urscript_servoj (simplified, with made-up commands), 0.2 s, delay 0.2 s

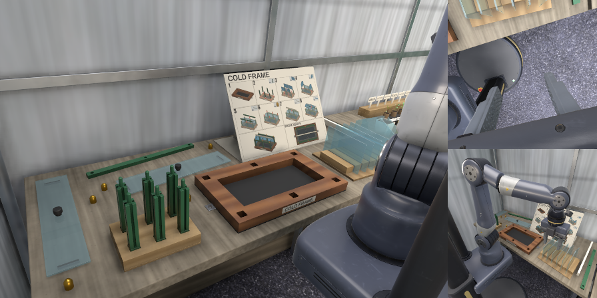R joints 70 13 86 0 81 -70, 190 -355 296, 0 -1 -100, 0 -100 1, 57. Torso joints 535. Base. Camera -154 569 504, 74 -49 -46, -53 -85 6
servoj([1.2163, 0.2185, 1.5095, -0.0031, 1.4088, -1.2151])
rq_move(123)
set_torso([0.535])
set_base([0.000, 0.000, 0.0000])

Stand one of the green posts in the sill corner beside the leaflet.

servoj([1.0237, 0.0127, 1.7361, -0.0010, 1.3916, -1.0230])
rq_move(173)
set_base([0.000, 0.000, -0.0003])
